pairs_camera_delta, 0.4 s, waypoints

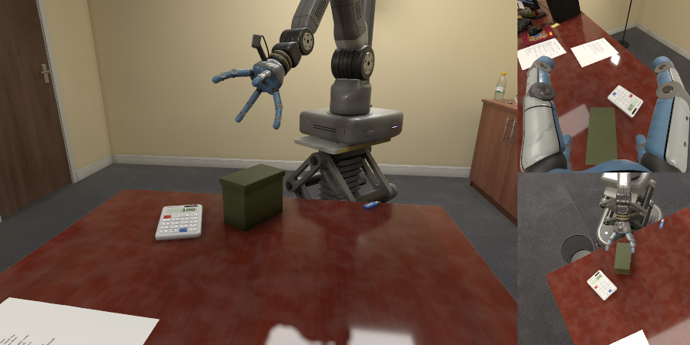R -30 -152 774, -54 75 -39, -26 29 92, 126, tips 0 -84 117, 83 0 117, 0 83 117, -83 0 116. Camera 390, -1 -95 -32

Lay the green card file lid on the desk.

position x=+2 y=+92 z=+32 thumb thumb_x=+0 thumb_y=+0 thumb_z=+0 index index_x=+0 index_y=+0 index_z=+0 middle middle_x=+0 middle_y=+0 middle_z=+0 ring ring_x=+0 ring_y=+0 ring_z=+0
